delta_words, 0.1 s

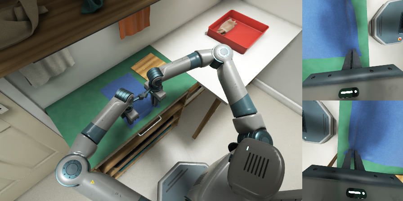R 24 889 523, 0 100 0, -67 0 74, 11. L -117 889 401, 0 100 -1, 67 -1 -75, 5. Base. Camera 903, 0 85 52, 100 0 0

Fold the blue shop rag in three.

R left 2 down 1 away 2 tipaway 0 open 13 L left 2 down 1 away 1 tipaway 0 open 15 B500500500
